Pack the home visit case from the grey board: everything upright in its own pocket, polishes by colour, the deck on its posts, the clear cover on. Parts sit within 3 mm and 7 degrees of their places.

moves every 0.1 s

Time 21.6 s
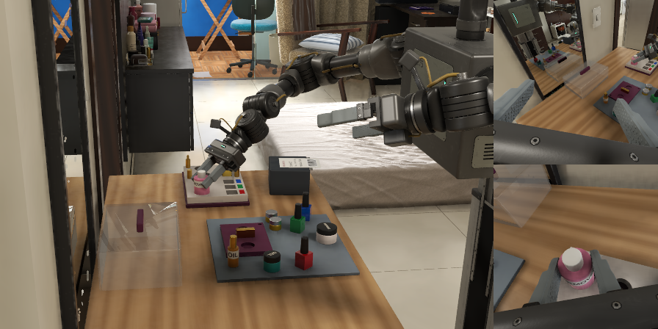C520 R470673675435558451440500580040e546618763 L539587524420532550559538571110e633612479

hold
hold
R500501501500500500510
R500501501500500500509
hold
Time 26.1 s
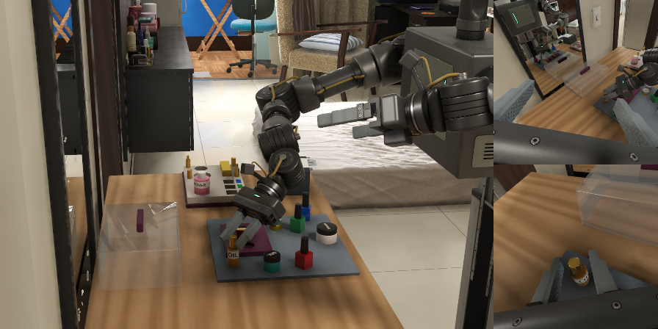C520 R493671583442558442430500571036e523622689 L539587524420532550559538571110e633612479

hold
hold
hold
hold
R500500500499500500495
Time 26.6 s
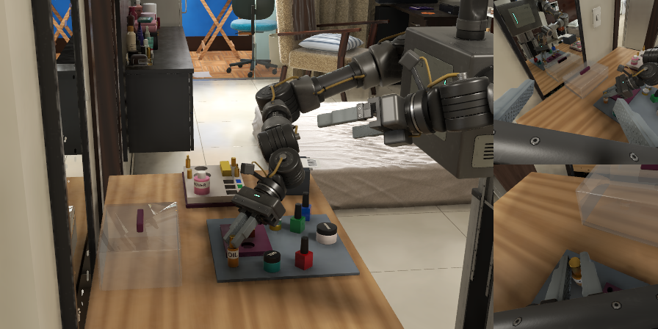C520 R493671583442558442429500571014e523622689 L539587524420532550559538571110e633612479

hold
R500500500
hold
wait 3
R499485507500501500500
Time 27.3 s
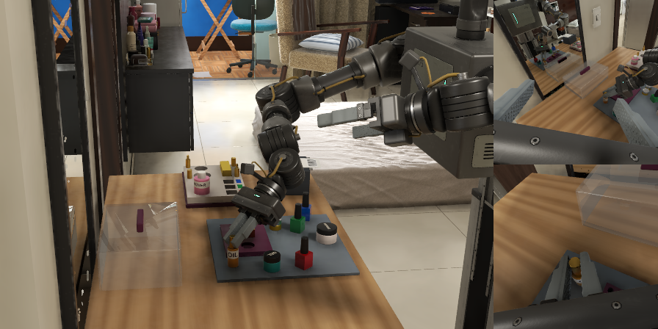C520 R493671583442557442429500571014e523623689 L539587524420532550559538571110e633612479

R496472516500502500500
R492467533500504500500
R489472548500505500500
R487478557500506500500
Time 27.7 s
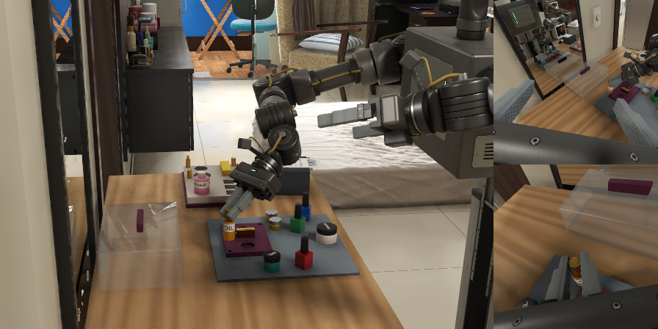C520 R490659597439557445433500575014e520618698 L539587524420532550559538571110e633612479

R486483560500506500500
R486487560501506500500
R485488561501507500500
R486488561500507500500
